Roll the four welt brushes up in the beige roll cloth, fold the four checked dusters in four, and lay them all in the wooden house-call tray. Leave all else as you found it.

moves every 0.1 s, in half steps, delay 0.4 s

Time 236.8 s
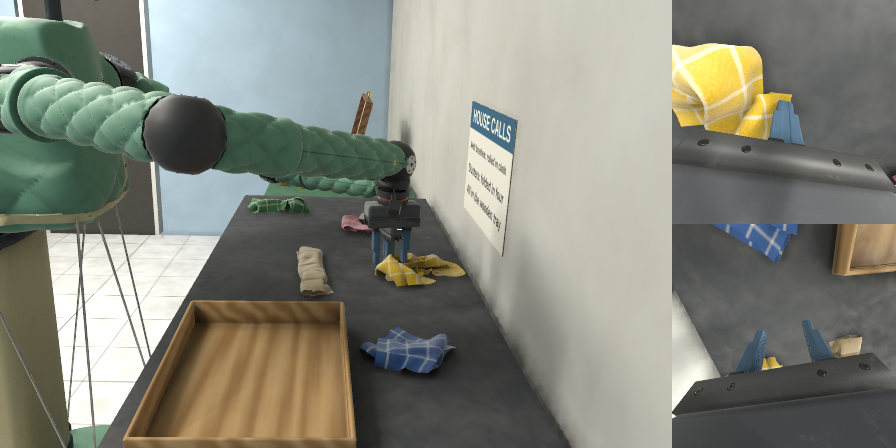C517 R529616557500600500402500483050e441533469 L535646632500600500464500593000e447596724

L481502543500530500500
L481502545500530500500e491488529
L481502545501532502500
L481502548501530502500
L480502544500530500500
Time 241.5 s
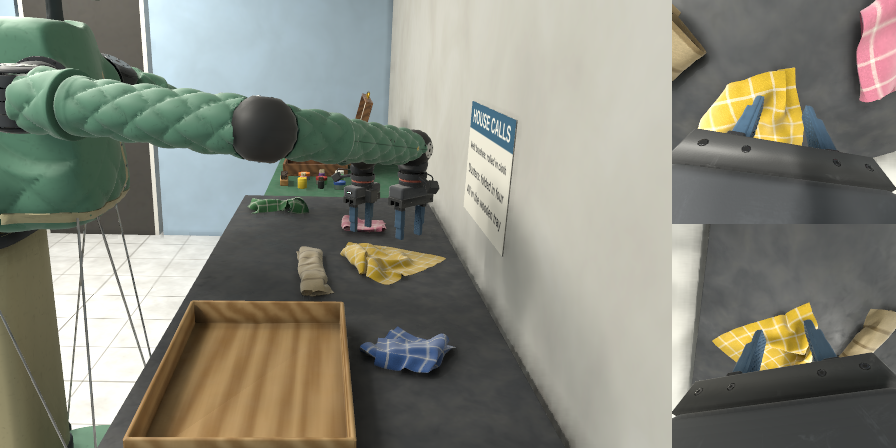C517 R545616605500600500423500436054e464537509 L518632670500600500567500574054e431579762

R498496494 L498496494
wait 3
R503506513499496498500e510508533 L499500498500496500503
R511514528497492497500 L500502497500490500497
R518522548496488495500 L500506497500486500500
R522528555495488494500 L502506499500482500496
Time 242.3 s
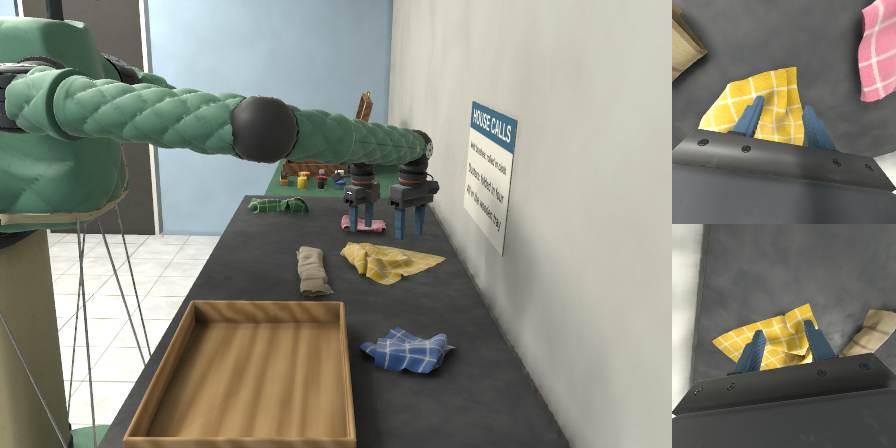C517 R545616605500600500423500436054e464537509 L518632670500600500567500574054e431579762

R525534566495486494500 L502508496500480500506
R529536570493484492500e522530608 L502508496500478500500
R530536572495482491500e521530612 L500510494500478500500
R532538576495482491500e513534613 L500508494502476499497
R530540574495484491500e511542620 L500510494502476499500
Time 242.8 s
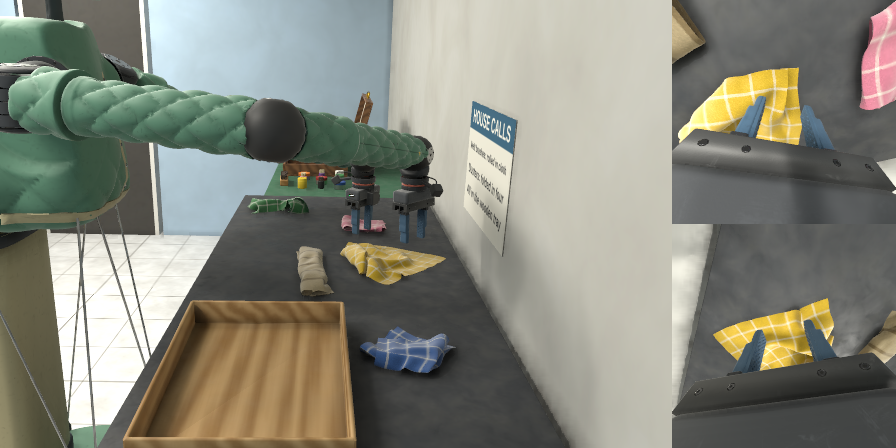C517 R550623617503600496430500429054e468540523 L519635669500600500556500583050e431581761

R529534570495484491500 L503508495500478500500
R525528563496486493500 L503508495500480500500
R520528554496488493500 L500508494500482500497
R516520539498490494500 L499502496500486500500
R511512528497492497500 L499500498500490500500
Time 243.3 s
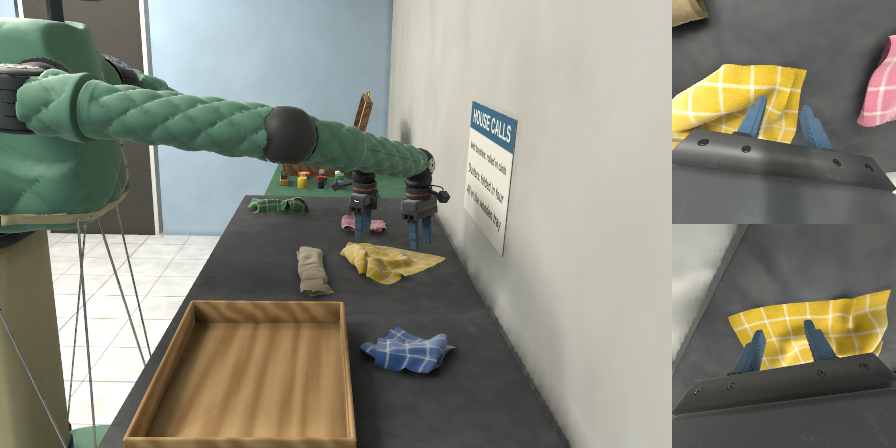C517 R559634636511599492442500419054e471545547 L520638669500600500538500593047e431584759

R506504513
R498500504500498497500
R497496497500500497500 L497496497
hold
L497498497
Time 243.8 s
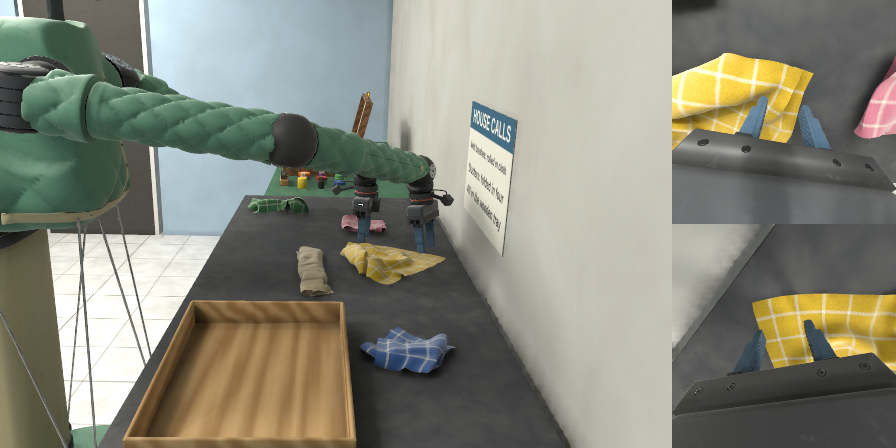C517 R563640647514599491448499414054e471550562 L521640668499600500527500596044e431585758

R497504500 L499506496
R497512500 L496514493502500499500
R496518498 L495518491
R497518497 L496518493
R496514498e495522536 L498516494
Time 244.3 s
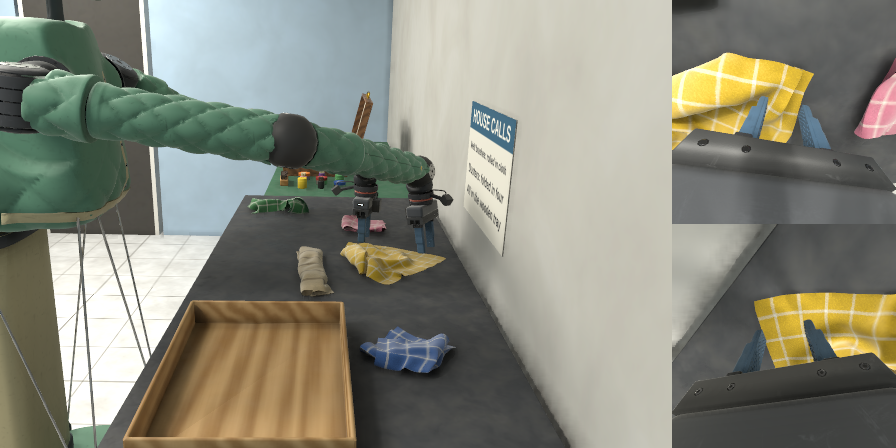C517 R563640647515598491448500414054e471550561 L521640668499600500527500596044e431586758

R496510498 L499512496
R499506498 L497508497
R499504498 L497504497
R497502497 L499502498
L499502498
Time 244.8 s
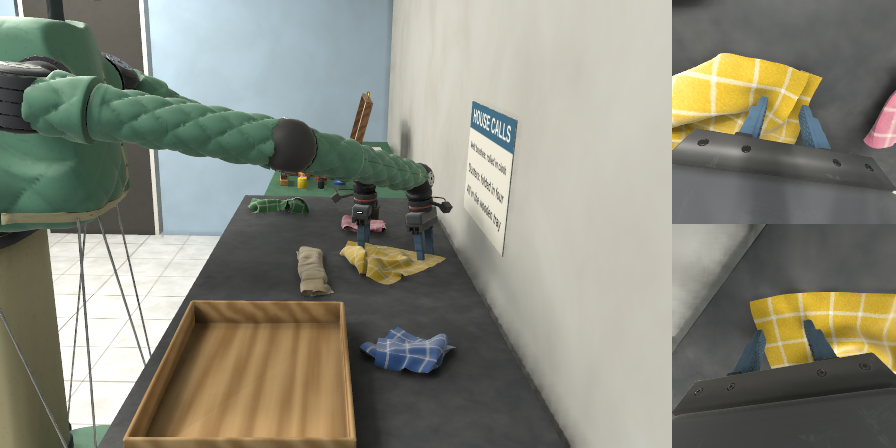C517 R563645647515598491448500414054e471553563 L520645667500600500527500596044e431588757

hold
hold
R497502497500502500494 L497502497500500500495
R496502495500502500490 L498502494500500500490
R495502494
R495502494498500501493 L498502494500500500496
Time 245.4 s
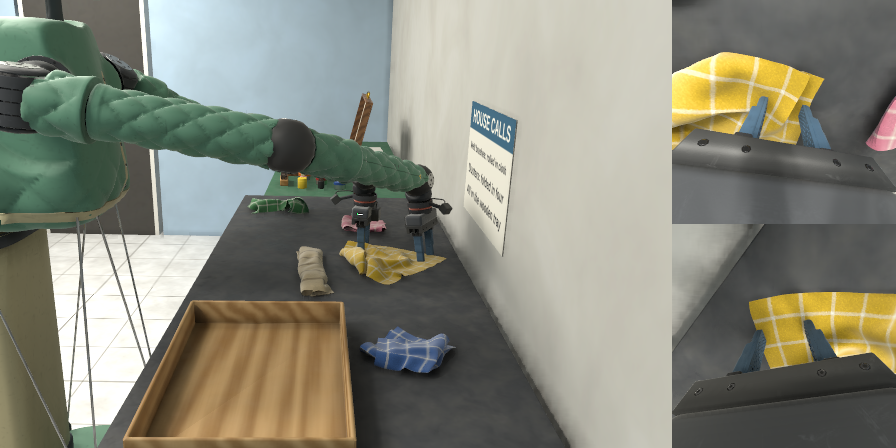C517 R563646647515598491448500414054e470553563 L520646667500600500528500596044e431588756

R496502493
R496502493500500500494 L495502494500500500495
R495502491 L495502494
R493500492500500500495 L496502493500500500496
R493500492
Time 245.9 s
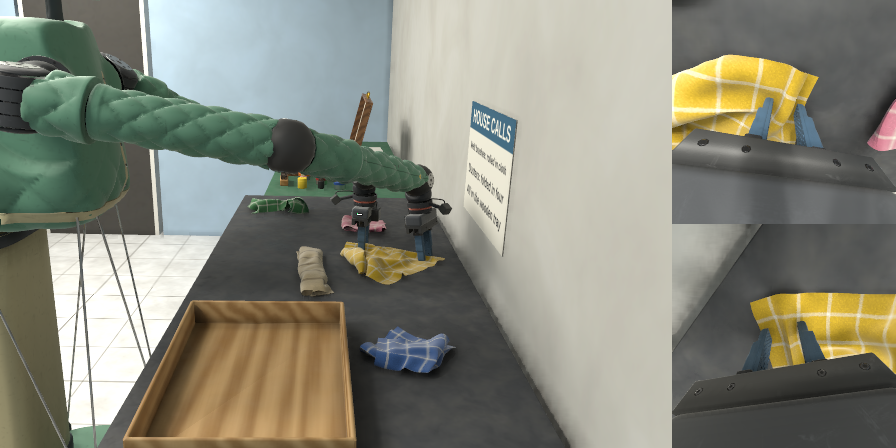C517 R563646647515598491448500415038e470553563 L520646666500600500527499596030e431588756

R495502494500498500494 L498502494500500500495
R495502494 L496502495
R495500494497500500495 L495502494500500500495
R495500494
R495502494500500500494 L498502494500500500496
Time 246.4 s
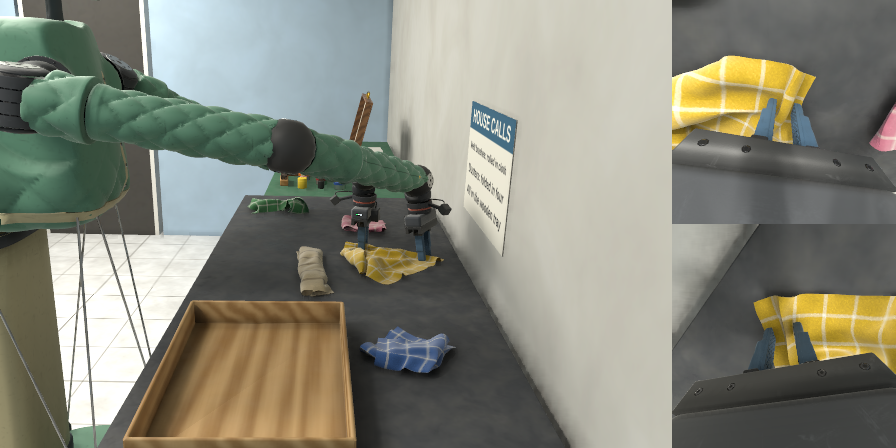C517 R562646645515598491448501415021e471553561 L520646665500600501527499596017e432589756

L498502494
R495502494500500500496 L496502493500500500494
R495502494
R495502494500500500495 L496502495500500500495
R495502494 L496502495500500500495
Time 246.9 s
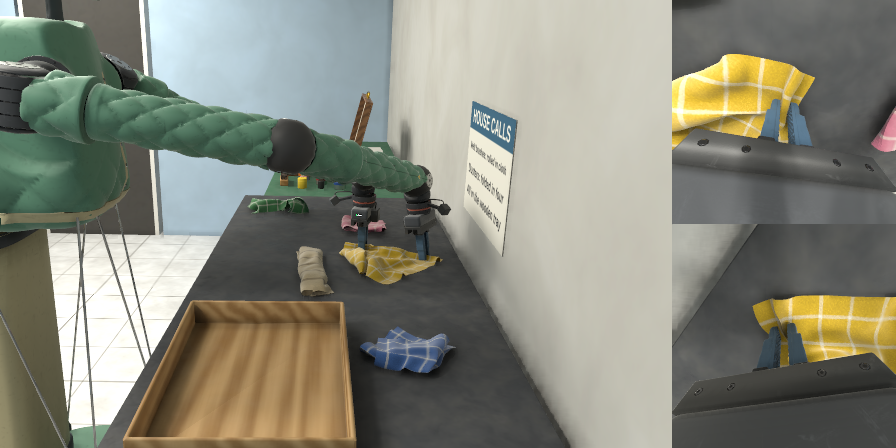C517 R562646645515598491448500415012e471553560 L520646664500600501527499596012e432589755

R495502494 L495504494500500500495
L496504495
hold
hold
hold
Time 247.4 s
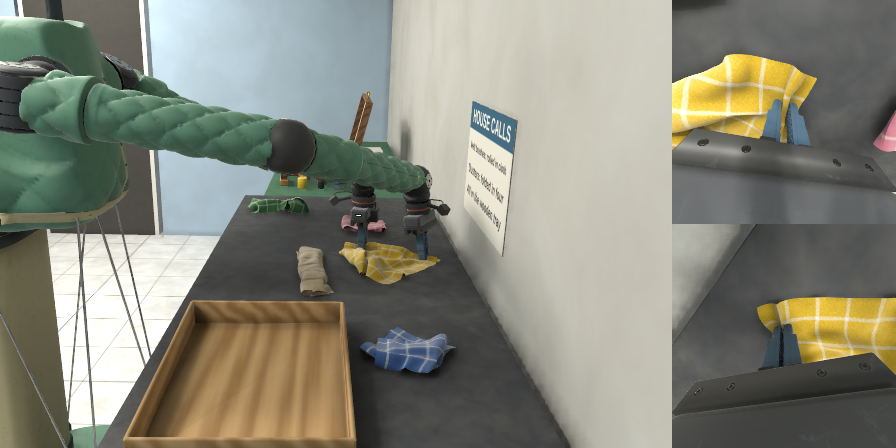C517 R562645644515598491448501415002e471553558 L519646663501600501527499596009e432589755

hold
R495490494500498503500 L496492495500502503500
R493478492501496504500 L493480495501506504500e516488488
R496464490501496504500 L492466494501510507500
R495452488504496505500 L492456494502514509500
R494444487504494505500e503486500 L493444492504516507500
R493444485504494507500e502484506 L493442492504516507500
R496444483504496507500 L493444492502516506500
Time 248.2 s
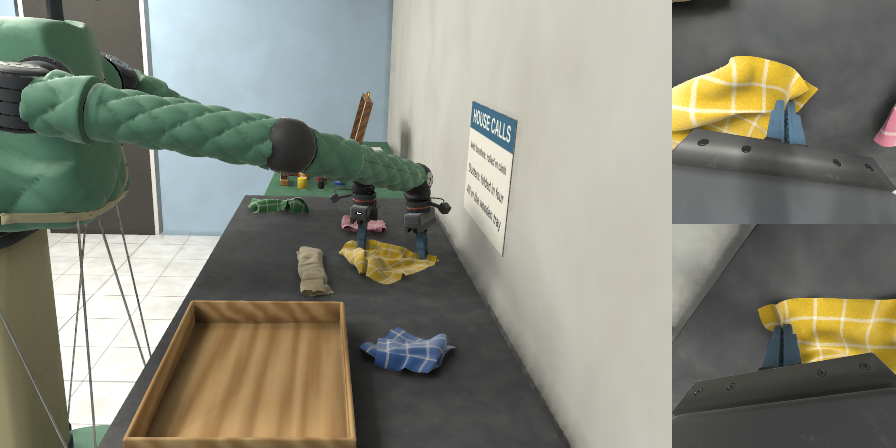C517 R561642643513599492450499414002e471551556 L519643663498600501531500595002e434587755

R496444483 L498442494501518504500
R496444480504502505500 L499444493501518502500
R497442476504506505500 L503442492499518498500
R496442471502510506500 L506442492497518497500
R495440467502514506500e502484499 L509440492497518497500
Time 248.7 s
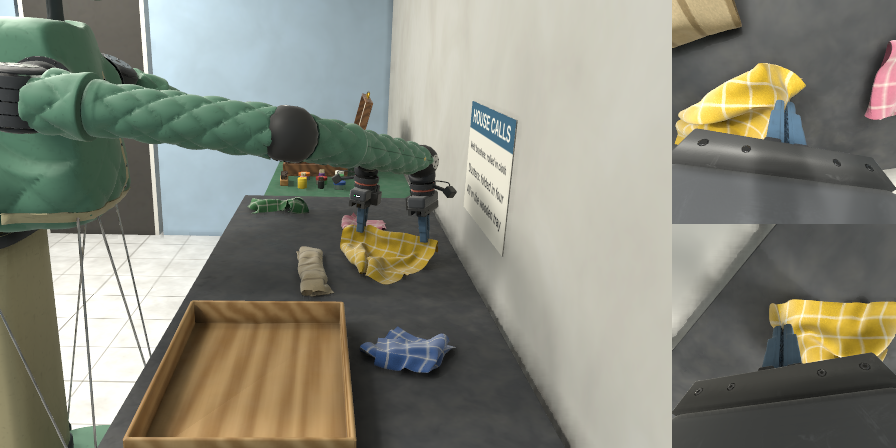C517 R560629639509600495453500412002e472544549 L518629661493600504545500589002e438580753

R495438464504520505500e502480493 L513438491496518495500
R497436460504522505500 L518436490498518494500
R496442459504524505500 L519442491498520494500
R499442459504526505500 L522442492496520495500
R497448460503526503500 L519450491496522495500
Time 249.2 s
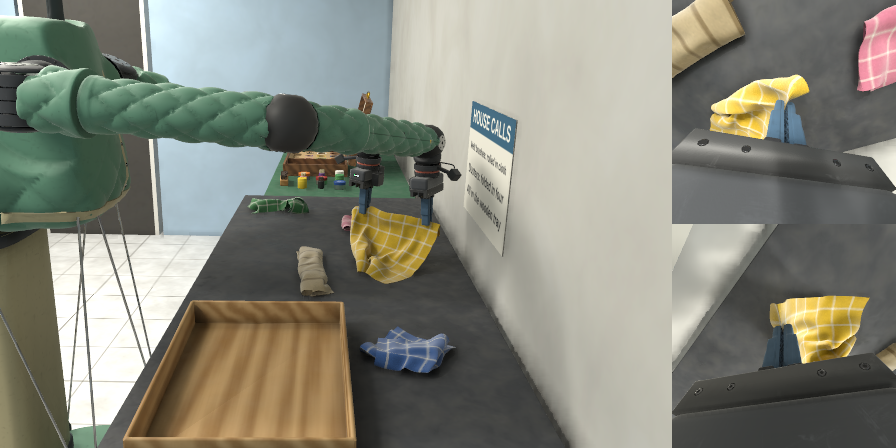C517 R560614632504600498444500417002e472536541 L521614660496600503559500581002e441573753

R496456461501524504500 L521454490497522497500
R497462463501524502500e499490496 L522460489499522498500e515494481
R497464463500524500500 L526464488500524500500e528478471
R496464461500526500500 L529466485502526499500
R493468458501528502500 L534464481502528499500
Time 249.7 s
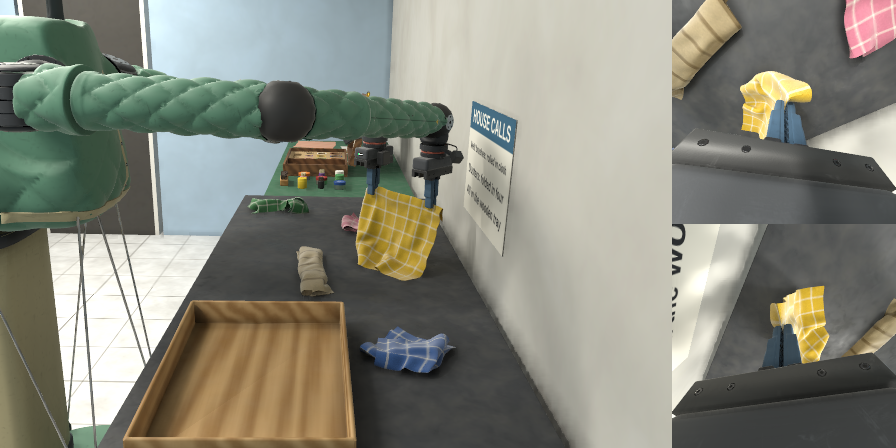C517 R560601622500600500427500432002e470531532 L526601658500600500573500568002e444567752

R494468457500530500500 L537470478500530500500
R494468457500532500500 L541468480500530500500
R493468458500532500500 L543468479500532500500
R491472460500532500500 L544470478500532500500
R491474460500532500500e498494491 L546472476502532499500
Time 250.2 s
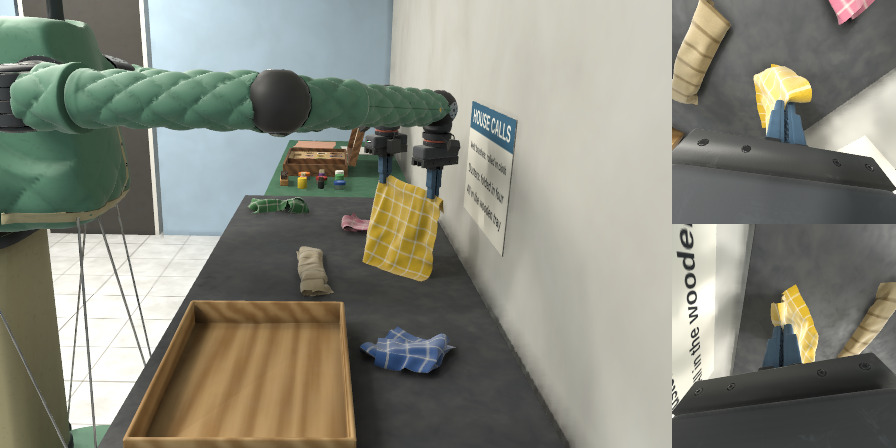C517 R559593612500600500413500451002e468526523 L535593654500600500587500549002e450561745

R493476461500530500500 L543474479500530497500
R493476464500528500500 L540478479499528498500
R492478467500526500500 L537480481500526500500
R493482474500522500500 L531484481502522499500
R493486477500520500500 L527484485502518499500
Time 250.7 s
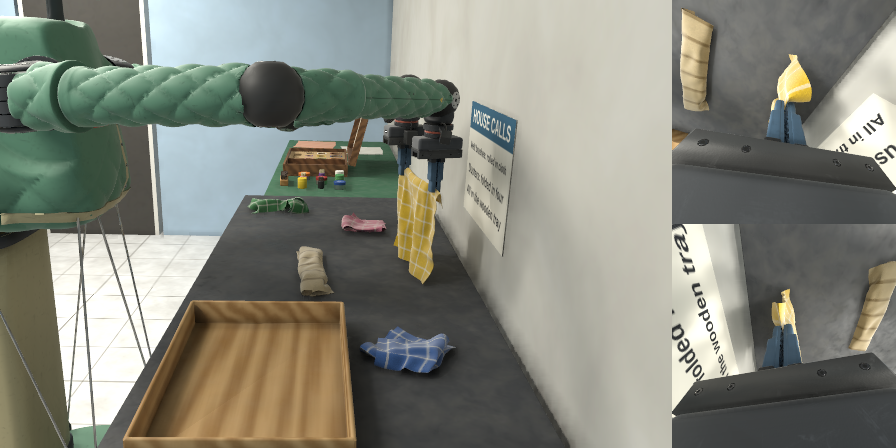C517 R558586602500600500402500478002e466521514 L547586649500600500598500522002e457555735

R494490484500516500500 L524486487499514498500
R497492487500510500500 L515492493499510498500
R496494493500506500500 L507496496
L502496499502502499500
R497496500 L497496500
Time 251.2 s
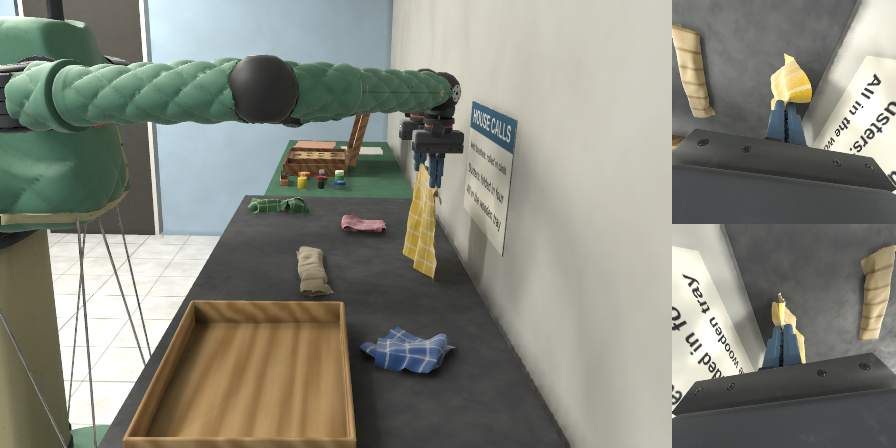C517 R557583595500600500400500497002e463520508 L556583645500600500600500503002e461551727

hold
hold
hold
R498496501
R497496503 L496496501
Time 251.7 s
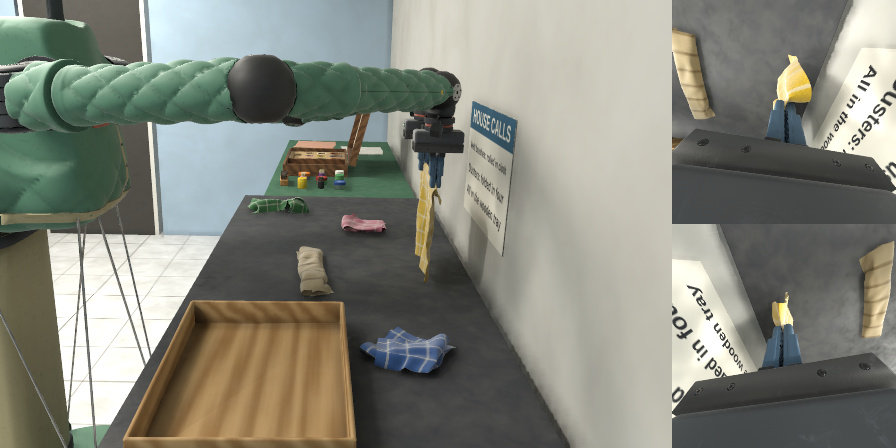C517 R557582594500600500400500500002e463520507 L557583644501600501600499501002e462550726

hold
hold
hold
hold
hold
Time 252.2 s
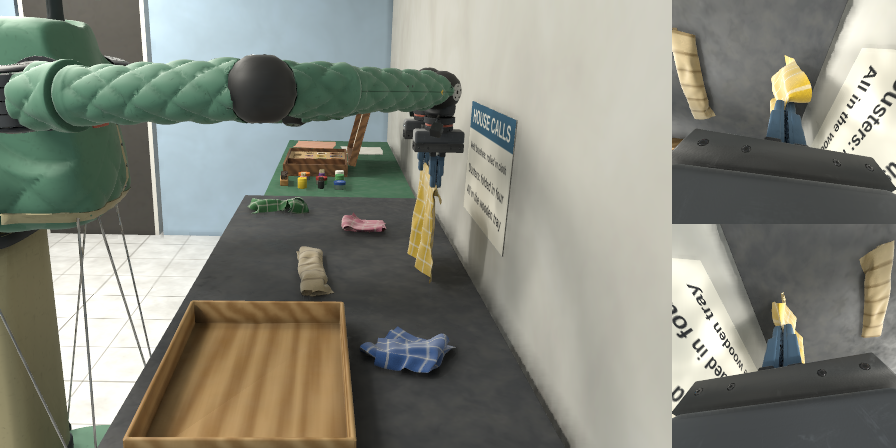C517 R557582595500600500400500500002e463520508 L557582644501600501600499501002e462550726

hold
hold
hold
hold
hold
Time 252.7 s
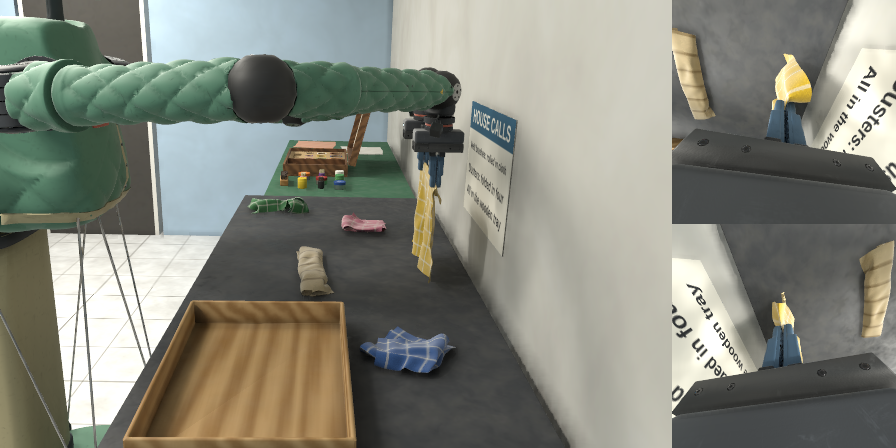C517 R557582595500600500400500500002e463520508 L557582644501600501600499501002e462550726

hold
hold
hold
hold
hold
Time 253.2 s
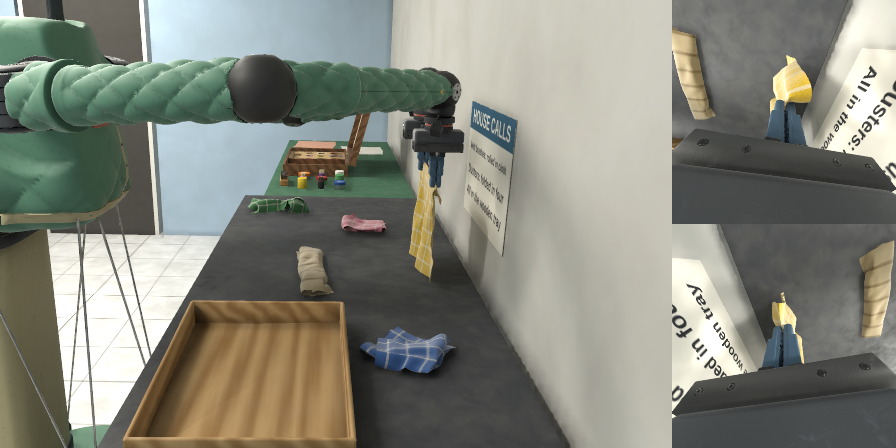C517 R557582595500600500400500500002e463520508 L557582644501600501600499501002e462550726

hold
hold
hold
hold
hold
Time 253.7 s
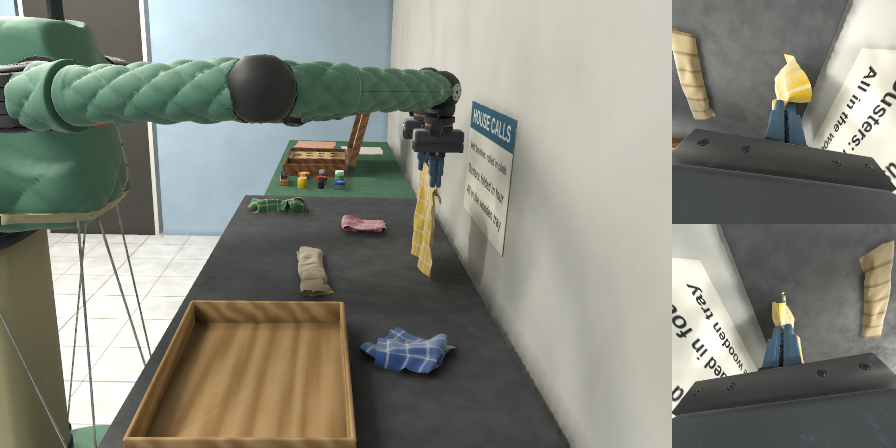C517 R557582595500600500400500500002e463520508 L557582644501600501600499501002e462550726

hold
hold
hold
hold
hold
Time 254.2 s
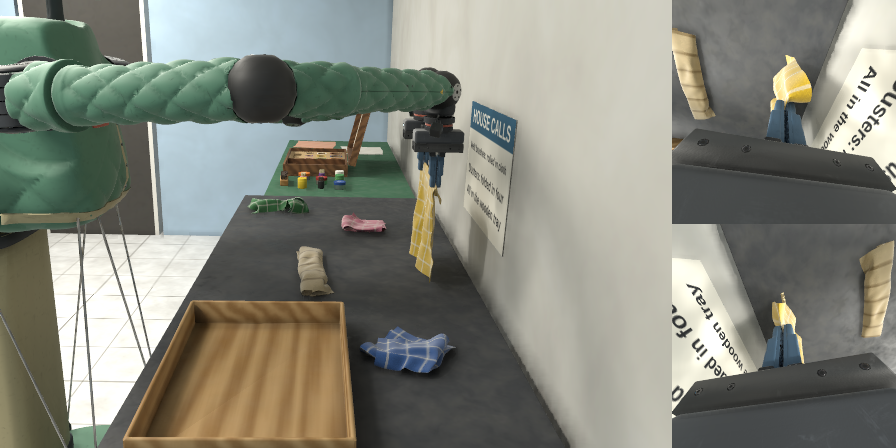C517 R557582595500600500400500500002e463520508 L557582644501600501600499501002e462550726

hold
hold
hold
R465524499e502518499 L465524499e494516508
R431550499e492528475 L431550499e481538530
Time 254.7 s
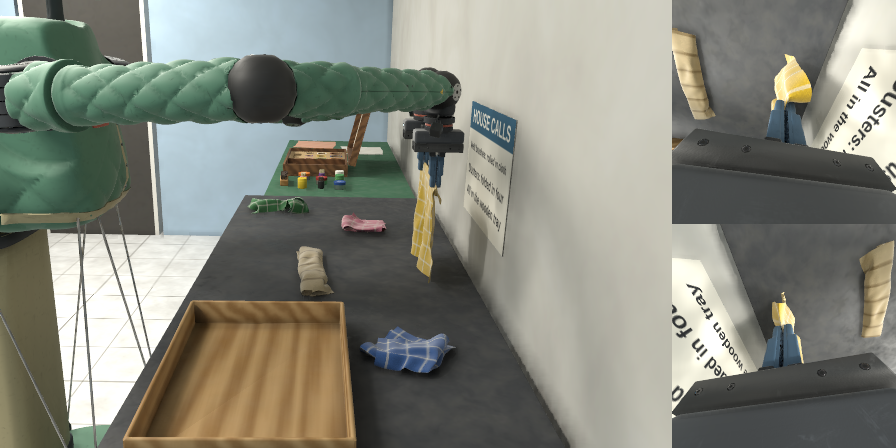C517 R557582595500600500400500500002e463520508 L557582644501600501600499501002e462550726

R406560499e487534464 L409560502e473552539
R408552501e488534468 L408552501e474552534
R415552500e490534474 L412554500e474546531
R421558500e492536478 L419558499e475544527
R425556499e493536482 L428558499e477540523
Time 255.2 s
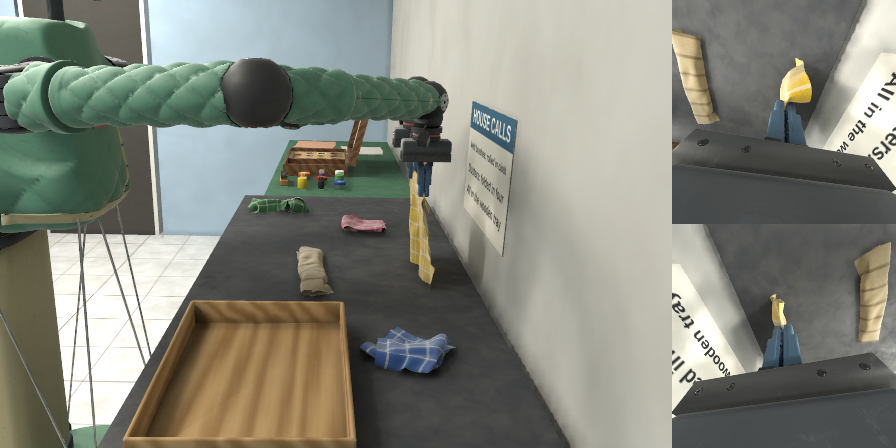C517 R546591595501600500400501500002e460522500 L546591644501600501600499501002e457556734

R425560499e491538481 L426560501
R436554500e494534487 L435554501
R445550500e499532496 L445550500
R449552499 L449552499
R453550498 L452550499
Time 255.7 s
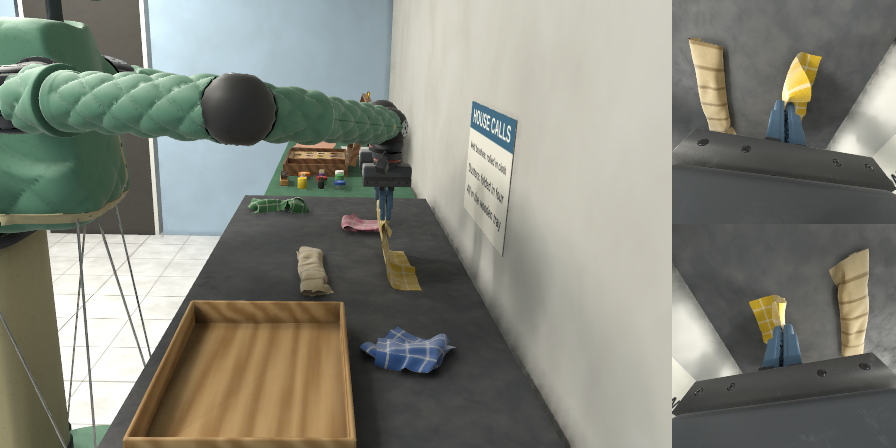C517 R525606595501600500400501500002e456528490 L525606644501600501600499501002e449566745

R460548500 L459548499498502501500
R472540501 L470540499
R482524500 L484524500
hold
hold
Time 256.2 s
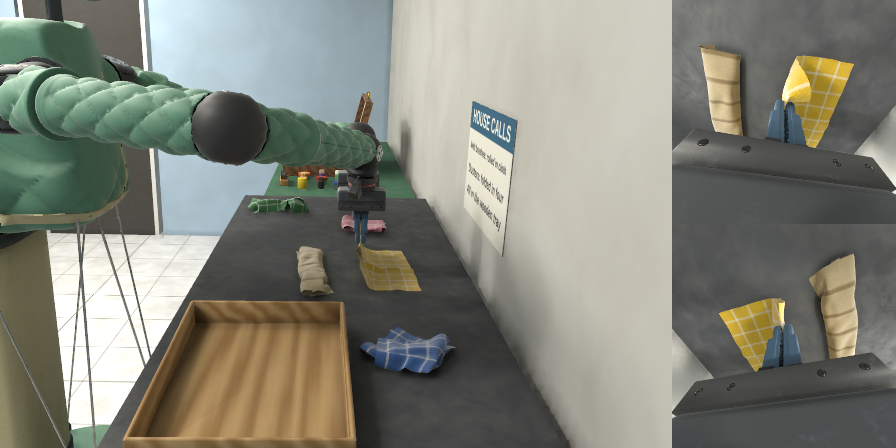C517 R513620595501600500400501500002e454535486 L513620644501600500600499500002e443574750

L497496500
hold
hold
hold
hold
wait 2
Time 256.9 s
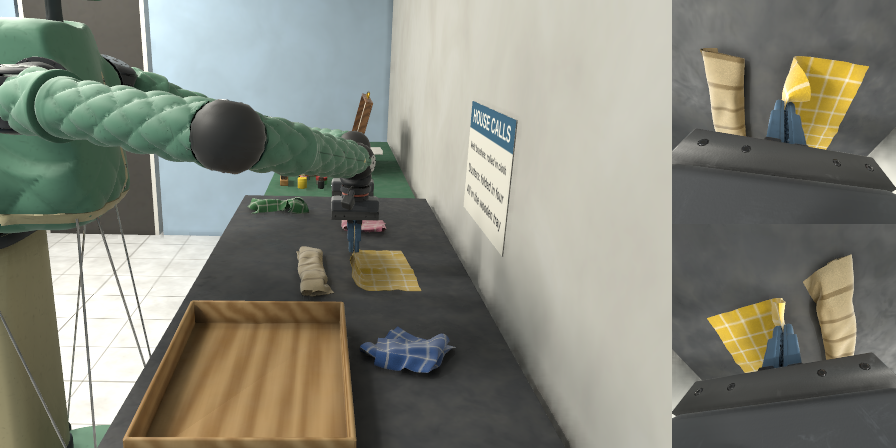C517 R511623595500600500400500500002e453537486 L511623644500600500600500500002e442576750

R511500504500498500500 L510500502500498500500
R527504506500496500500e518508532 L524502506500496500500
R542508509500494500500 L536508508500494500500
R550512512500494500500 L543510510500494500500
R554518514 L545518512500494500500
R557516514500496497500 L547516512
R559524513500498497500 L547524512502498499500
R556532515e527530561 L547532512
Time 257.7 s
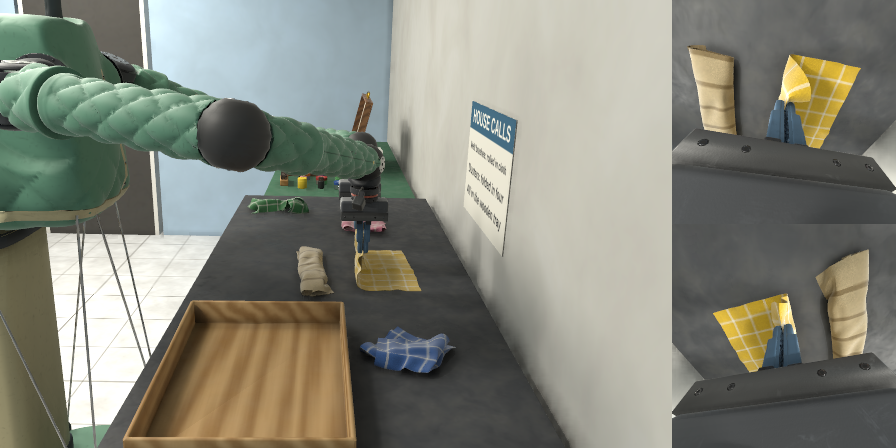C517 R519625597500600500400500496002e456538491 L518626646500600500600500504002e443575748

R552538514e524532558 L543540510
R545540512e520534554 L536542511e513518470
R529540506 L524538506
R514534501 L514532501
R504530499 L503532497
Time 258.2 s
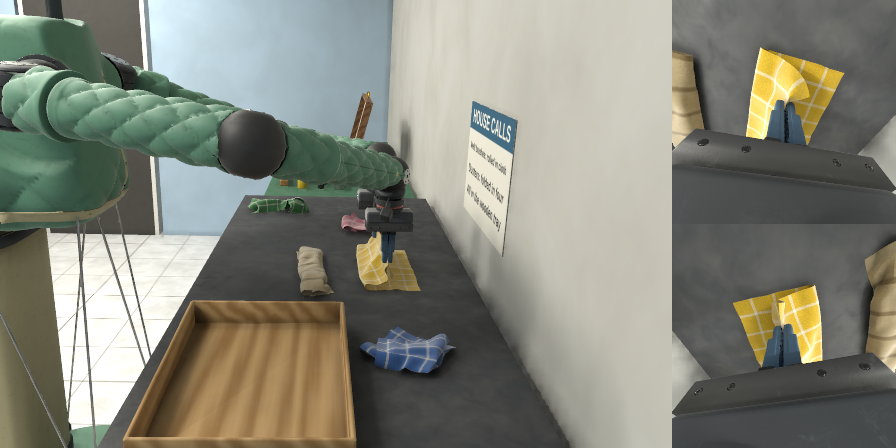C517 R534633600500600500400500495002e461543502 L531634649500600500600500506002e446578743

R502524499 L502524499
R502518499 L500518500
R499514498 L500514500
R497508500 L499510498
R497504500 L499506498
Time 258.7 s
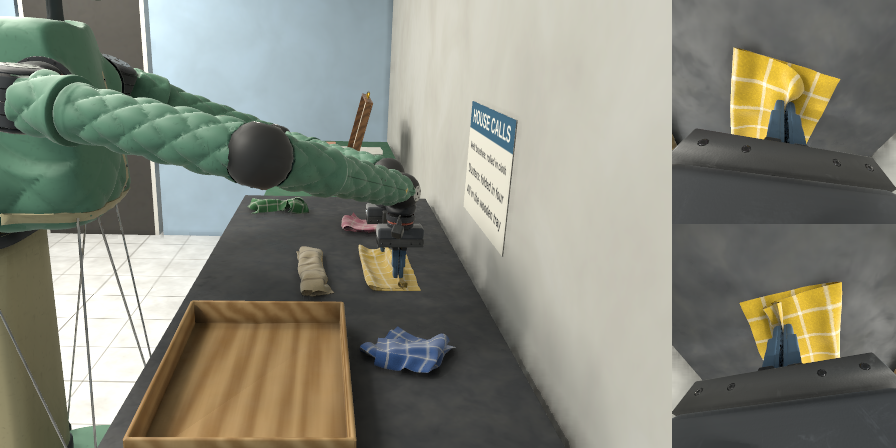C517 R539643601500600500400500495002e462548507 L535643650500600500600500506002e446581741

R499504498
hold
hold
L500492500
L500482500
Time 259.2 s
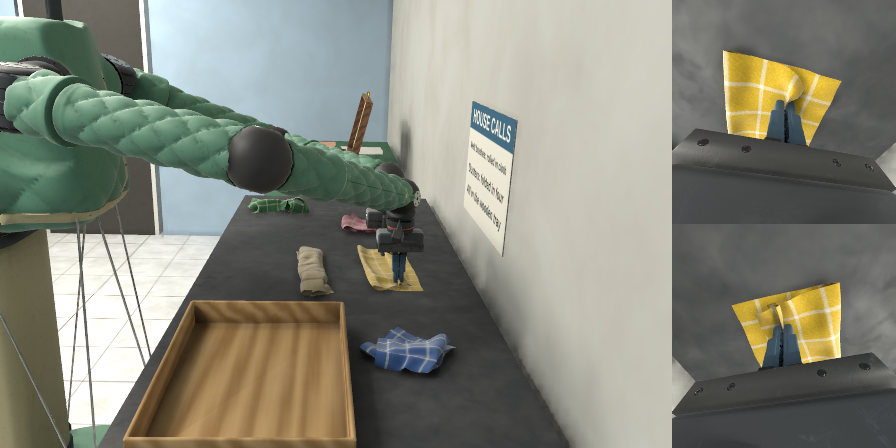C517 R539645601501600500400501495002e462550508 L535645650500600500600500506002e446582740

L502472499
L504464499
R496502498 L507464499
L508470501
L508476501
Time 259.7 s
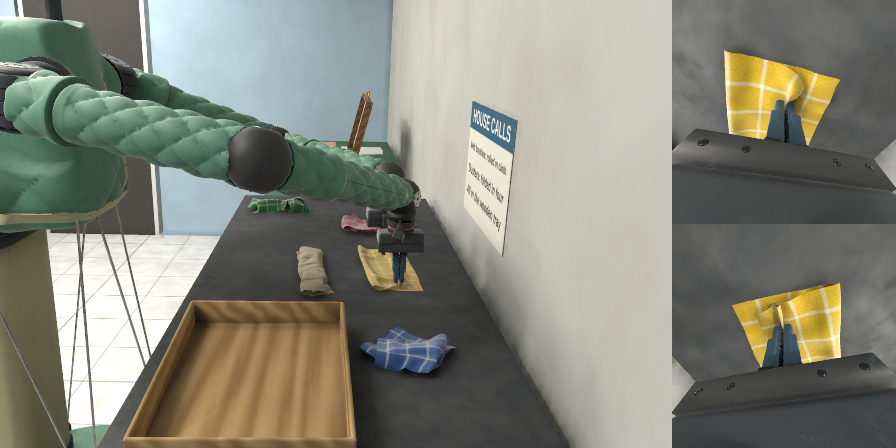C517 R540645601500600500400500495002e463550508 L535643650500600501600500506002e446581740

L508480501
hold
hold
hold
hold
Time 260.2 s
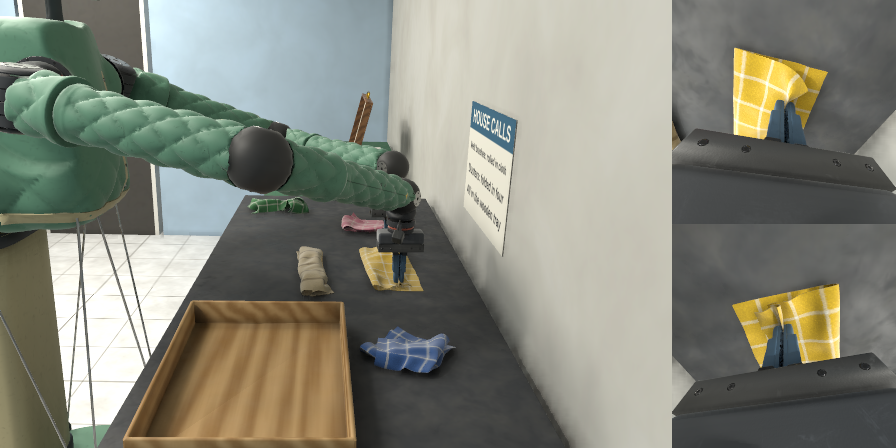C517 R540645601501600500400501495002e462550508 L538636650500600500600500506002e448578740

hold
L500506500
L500518500
L500526500
L499528498e506510482
L490528498
L482524497
L480516496
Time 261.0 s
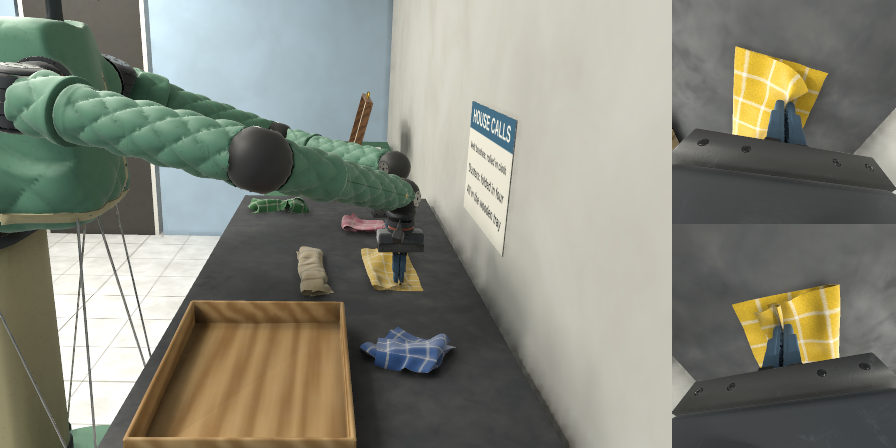C517 R540645601501600500400501495002e462550508 L539639650500600501600500506002e448579739

L485508498
L489504499
L492504499
hold
hold
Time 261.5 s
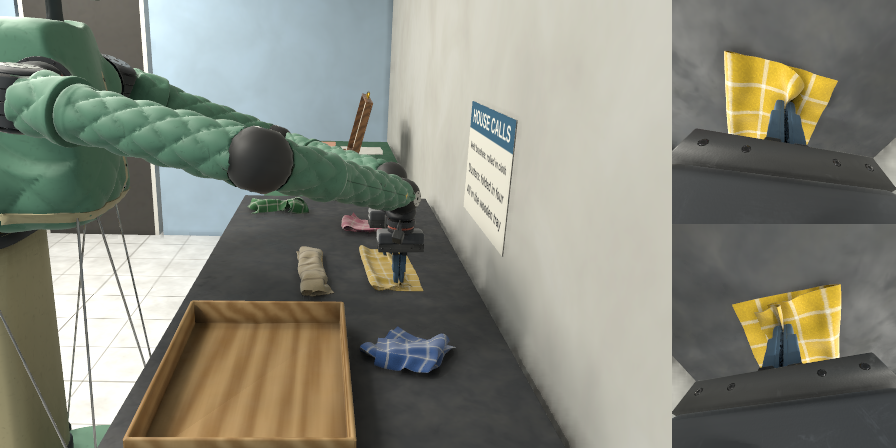C517 R540645601501600500400501495002e462550508 L536645650500600501600500506002e446581740

L497502500
hold
R499502498500500500515 L497502500500500500507
R502502499500500500507 L502502499
R504502499501500502515 L506502500500500500515
R507500499 L510500499
R509498498500500500518 L510500499500500500509
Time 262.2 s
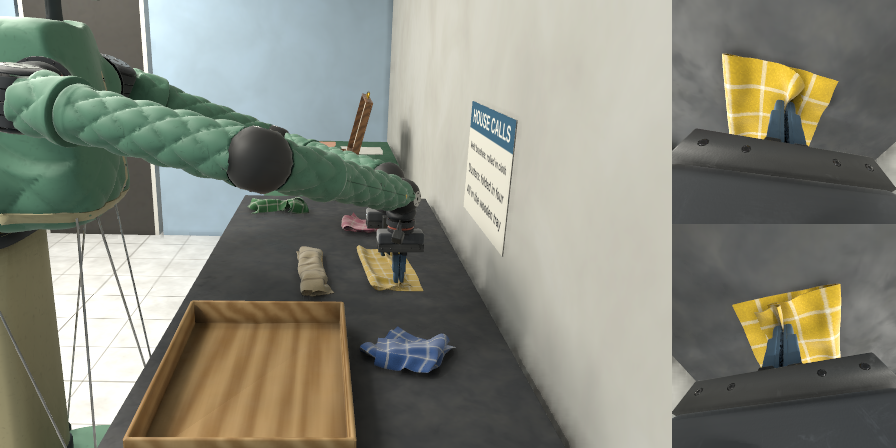C517 R540645601501600500400501495002e462550508 L535645650501600500600499506004e446581740

R507498499 L510500499
R508498501500500500509 L508500501500500500509
R508498501 L511500501
R508498501500500500509 L511500501502500499509
R508498501e508506527 L510500499
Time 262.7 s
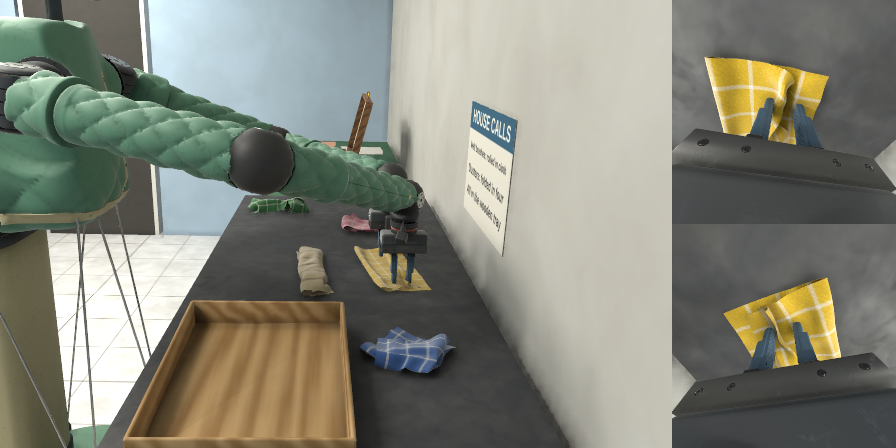C517 R542645601500600500400500495026e463551509 L537645650500600500600500506028e447581739

R508496501500500500508 L509500498500500500509
R507496499 L510500499
R507498499 L508500501
R506494498 L506498500500500497500
R504490499 L504492499
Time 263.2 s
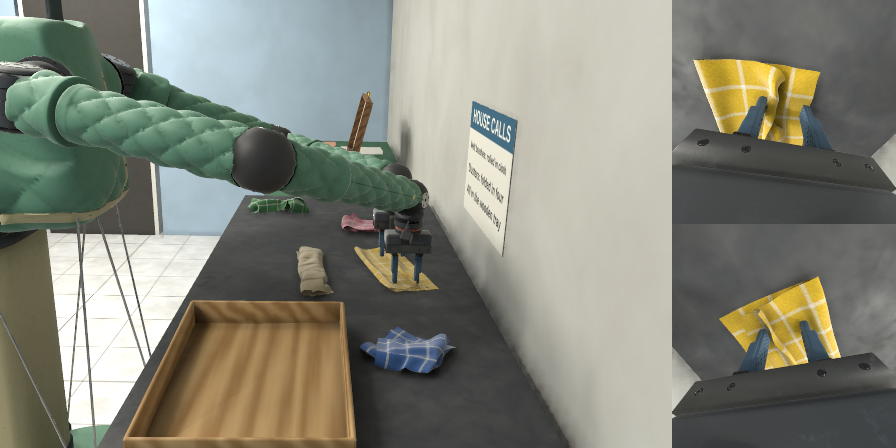C517 R545645602500600500400500495052e464550511 L540645650500600500600500506056e448581737

R502478499 L503480500
R500464500 L502466499
R499458498 L499456498
R497458500 L499456498
R497472500 L499472498
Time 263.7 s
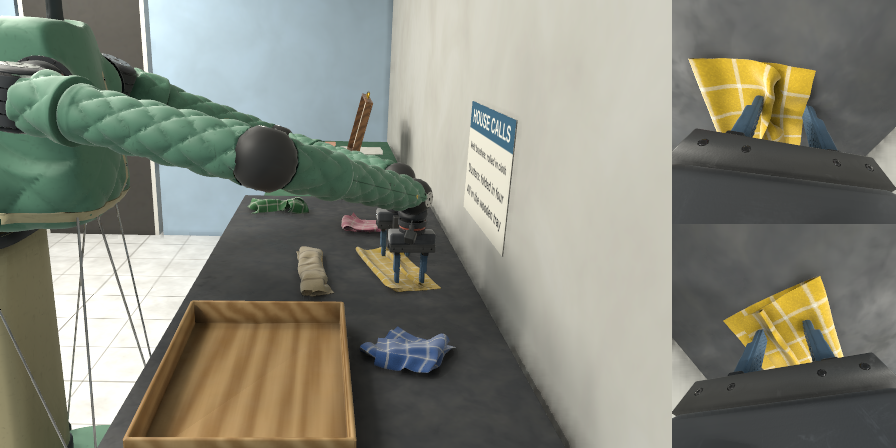C517 R547644602500600500400500495052e464549512 L542644650500600500600500506056e449580736

L499488498
R499498498
hold
hold
hold
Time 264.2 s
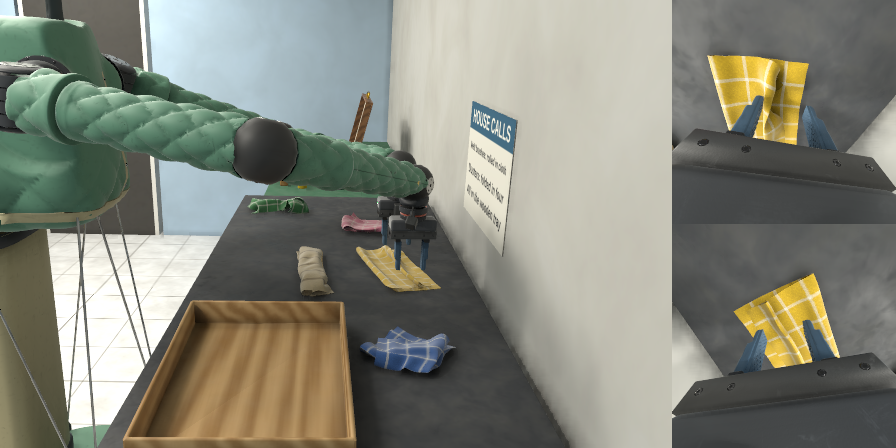C517 R547636602500600500400500495052e464546511 L543637650500600500600499506056e449577737

hold
L497496497
hold
hold
hold
R498498501499496498503 L493498501500490500503
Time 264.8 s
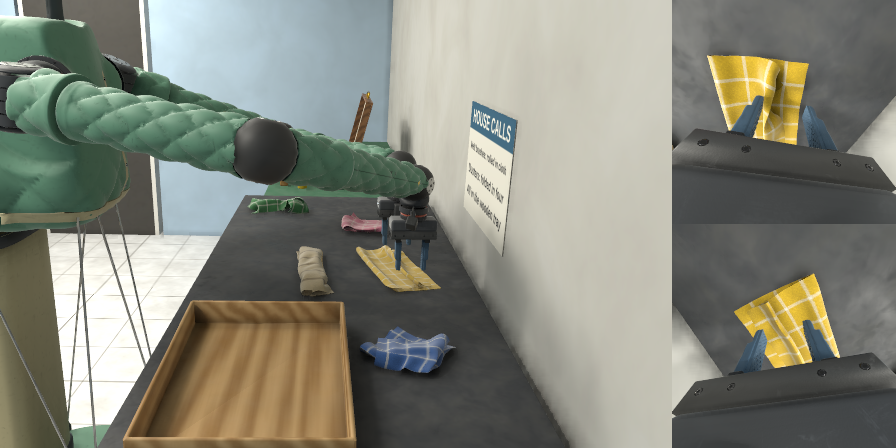C517 R547637602500600500400500495052e464546511 L543637650500600500600500506056e449577737

R501498504499492498495 L487498503500480500497
R504500507500488500500 L483500504500472500500
R505502506502486499489 L483500504500468500500
R505504506502484499500e508512527 L483502504502466499500
R504504505500484500497 L481504503502468499496e499510496
R505502506500486500500 L483506504500470500500
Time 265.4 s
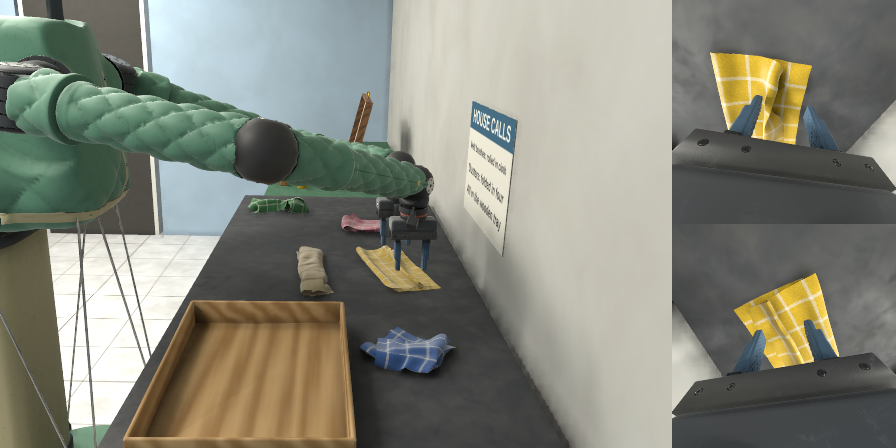C517 R547637602500600499400500491049e464546512 L541637651500600500599500515053e448579738

R502506506500488500497 L485504505500472500500
R501508504500492497500 L486508502500478500500
R501508502500494497500 L490506501500486500500
R499508498 L494508500500494500500
R497512497 L496512498500498500503
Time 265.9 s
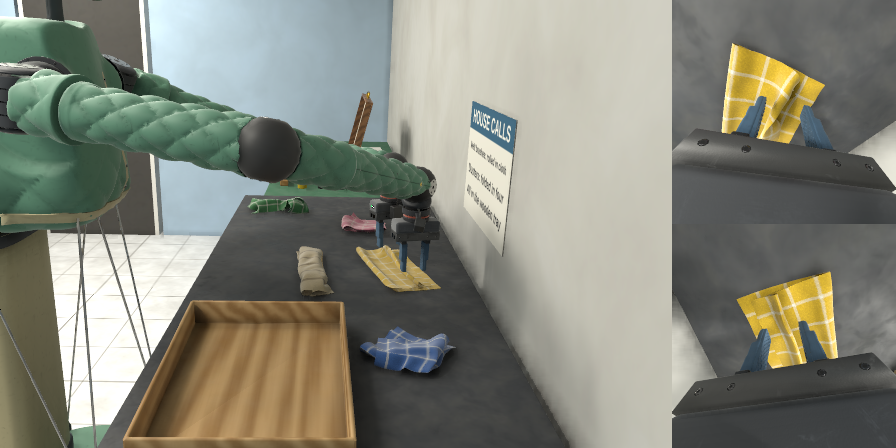C517 R549638604500600500403500478038e465547515 L537639652501600501591499542049e446581741

R499514498 L497514497
R499514498500500500503 L499514498500500500493
R496508498 L497508497
R495502497500500500496 L495502497502500499485
R495500497 L492498494
